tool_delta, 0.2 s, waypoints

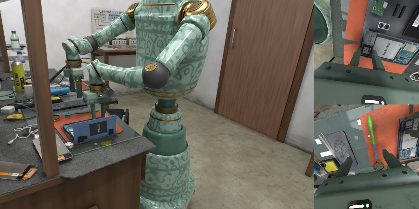R -362 344 1020, 0 100 -1, 59 -1 -81, 90. L -233 418 918, 1 100 0, -80 1 -59, 32. Base. Camera 450, 2 35 94, 100 -6 0

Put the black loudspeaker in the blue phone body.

R500500500 L500500500 B500500500
